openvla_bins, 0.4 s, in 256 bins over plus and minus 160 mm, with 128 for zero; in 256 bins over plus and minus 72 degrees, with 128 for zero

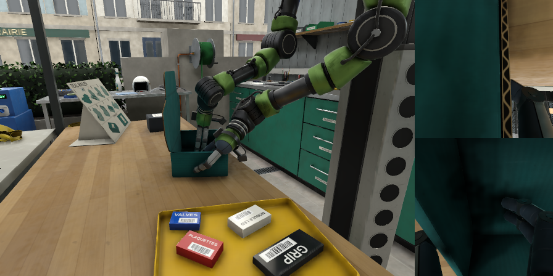R -30 32 907, -15 94 31, 6 32 -94, 59, tips 0 -41 146, 12 33 144, -12 37 147. L -28 87 694, -72 67 19, -1 26 -96, 5, tips 0 12 143, 12 -11 144, -12 -10 146. Base. Camera 316, -2 -96 -29

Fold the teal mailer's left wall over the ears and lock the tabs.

129 129 129 128 128 128 136 128 126 128 128 131 128 128 130 128 129 122 126 127 129 127 48 128 138 129 128 119 129 128 117 129 128 128 128
